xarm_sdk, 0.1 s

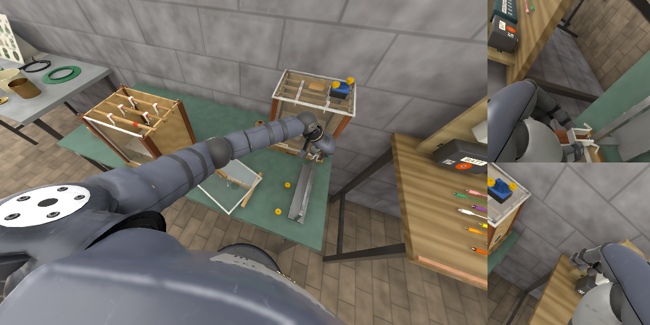R 497 -356 1274, 0 0 -100, 100 0 0, 96, tips 15 -12 123, 21 106 124, 4 106 125, -13 107 122, -28 104 102. L 615 -124 857, 31 1 -95, -2 100 0, 6, tips 15 -31 124, 16 -59 126, 7 -45 63, -10 -43 56, -22 -42 51. Base. Head 21 56. Camera 116 25 1418, 52 20 -83, 36 -93 0
right.set_servo_cartesian([496.6, -355.8, 1273.7, -180.0, -0.1, 90.0])
right.set_gripper_position(850)
right.move_thumb(15.0, -12.1, 123.1)
right.move_index(21.1, 105.7, 124.2)
right.move_middle(4.0, 106.3, 125.3)
right.move_ring(-12.5, 106.7, 121.6)
right.move_little(-28.1, 104.4, 102.2)
left.set_servo_cartesian([614.9, -124.2, 856.8, -179.9, 17.9, -178.7])
left.set_gripper_position(53)
left.move_thumb(14.8, -30.8, 124.4)
left.move_index(15.9, -58.6, 125.7)
left.move_middle(6.9, -44.9, 62.6)
left.move_ring(-10.0, -43.3, 55.6)
left.move_little(-21.9, -41.8, 50.6)
base.move(0.0, 0.0, 0.0)
head.move(20.9, 56.4)

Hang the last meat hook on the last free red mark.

right.set_servo_cartesian([496.5, -355.3, 1273.8, -180.0, 0.0, 90.0])
right.move_thumb(14.9, -12.0, 123.1)
left.set_servo_cartesian([607.1, -101.0, 882.5, -179.9, 18.0, -177.5])
left.set_gripper_position(0)
left.move_thumb(15.8, -41.9, 121.5)
left.move_index(17.6, -47.0, 121.9)
left.move_middle(6.9, -45.0, 62.5)
left.move_ring(-10.3, -42.8, 55.7)
left.move_little(-21.3, -41.4, 51.0)
head.move(20.8, 56.4)
